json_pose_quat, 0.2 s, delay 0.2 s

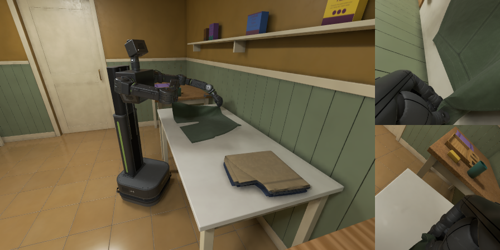R 267 197 146, 2 -2 -100, -45 89 -3, 0, tips 11 30 104, 18 41 105, 4 42 107, -11 39 103, -24 40 92. L 654 413 73, 25 24 -94, -75 66 -3, 0, tips 15 -35 104, 18 -47 106, 4 -40 106, -10 -38 103, -24 -40 92. Base. Camera 845 -1162 575, -28 87 -41, 95 31 -1
{"right": {"position": [0.267, 0.197, 0.146], "rotation": [0.006, -0.233, 0.972, -0.014], "gripper": 0.000, "thumb": [0.011, 0.030, 0.104], "index": [0.018, 0.041, 0.105], "middle": [0.004, 0.042, 0.107], "ring": [-0.011, 0.039, 0.103], "little": [-0.024, 0.040, 0.092]}, "left": {"position": [0.654, 0.413, 0.073], "rotation": [0.168, -0.405, 0.897, 0.057], "gripper": 0.000, "thumb": [0.015, -0.035, 0.104], "index": [0.018, -0.047, 0.106], "middle": [0.004, -0.040, 0.106], "ring": [-0.010, -0.038, 0.103], "little": [-0.024, -0.040, 0.092]}, "base": [0.000, 0.000, 0.000]}

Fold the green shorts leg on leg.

{"right": {"position": [0.295, 0.162, 0.177], "rotation": [0.004, -0.234, 0.972, -0.015], "thumb": [0.017, 0.067, 0.083], "index": [0.015, 0.021, 0.094], "middle": [0.004, 0.029, 0.099], "ring": [-0.011, 0.039, 0.102], "little": [-0.023, 0.041, 0.092]}, "left": {"position": [0.662, 0.402, 0.088], "rotation": [0.173, -0.399, 0.898, 0.068], "thumb": [0.018, -0.068, 0.084], "index": [0.016, -0.024, 0.095], "middle": [0.004, -0.029, 0.099], "little": [-0.023, -0.041, 0.092]}}
